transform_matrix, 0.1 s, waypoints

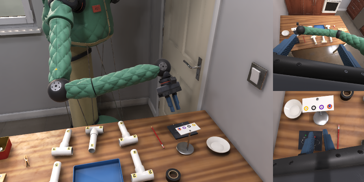R 833 -355 973, 51 -29 -81, -48 -88 1, 24. L 464 -39 1500, 30 -81 -50, -94 -34 -1, 110. Camera 1092 -1199 1590, -42 75 -51, 87 49 0
right matrix: 0.714 -0.482 0.508 0.833 -0.388 -0.876 -0.285 -0.355 0.583 0.006 -0.812 0.973; gripper: 0.024
left matrix: 0.160 -0.940 0.303 0.464 -0.474 -0.342 -0.811 -0.039 0.866 -0.014 -0.500 1.500; gripper: 0.110

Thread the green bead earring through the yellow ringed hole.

right matrix: 0.691 -0.448 0.568 0.864 -0.349 -0.894 -0.281 -0.330 0.633 -0.004 -0.774 0.937
left matrix: 0.158 -0.940 0.302 0.464 -0.473 -0.341 -0.813 -0.039 0.867 -0.015 -0.498 1.500
